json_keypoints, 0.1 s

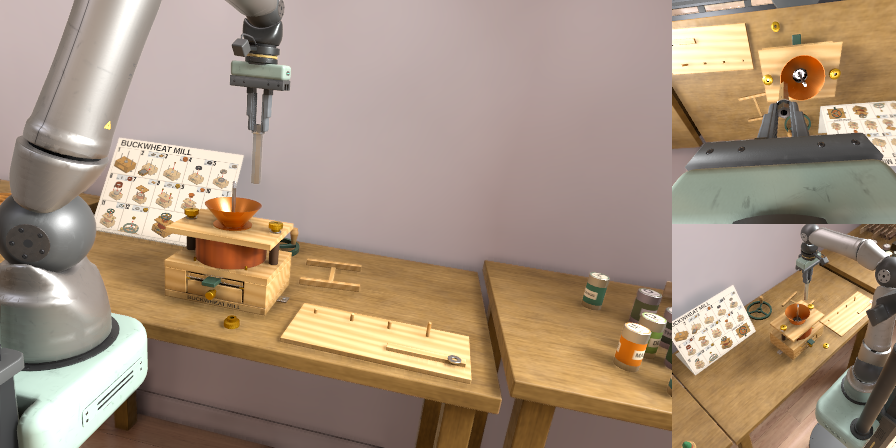R 474 -127 385, 0 -1 -100, 1 100 -1, 17. Base. Camera -475 -470 499, 94 16 -30, 20 -98 10
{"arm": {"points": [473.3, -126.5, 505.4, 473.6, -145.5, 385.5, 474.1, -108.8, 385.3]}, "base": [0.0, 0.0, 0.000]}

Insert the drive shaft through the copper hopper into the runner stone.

{"arm": {"points": [477.2, -91.2, 516.4, 477.7, -101.5, 396.4, 478.0, -81.5, 396.4]}}
